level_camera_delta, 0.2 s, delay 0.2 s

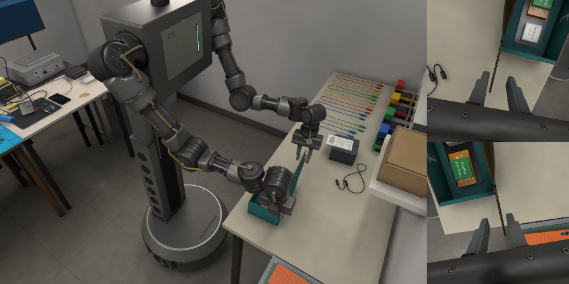R 201 852 551, 13 98 12, 87 -5 -50, 30. L 355 852 818, -3 99 -17, -87 5 49, 30. Base. Camera 997, -2 68 74, 100 2 0

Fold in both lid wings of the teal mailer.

R501501499500500500470 L500500500500500500477 B500500500
